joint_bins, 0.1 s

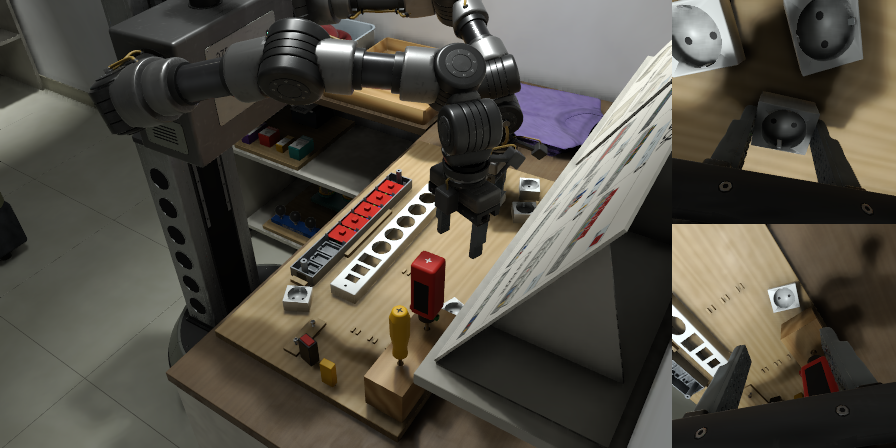R joints 113 -6 -144 41 -68 57 -110, 684 -154 980, -1 0 -100, 92 -40 -1, 66. L joints 99 16 -121 74 -64 16 -34, 613 204 802, 0 0 -100, -6 -100 0, 49. Torso joints 648. Base. Camera 971 -884 1659, -45 62 -64, 84 54 -7

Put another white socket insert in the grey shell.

121 130 133 131 132 117 132 153 128 128 128 128 128 128 128 91 128 128 128 128
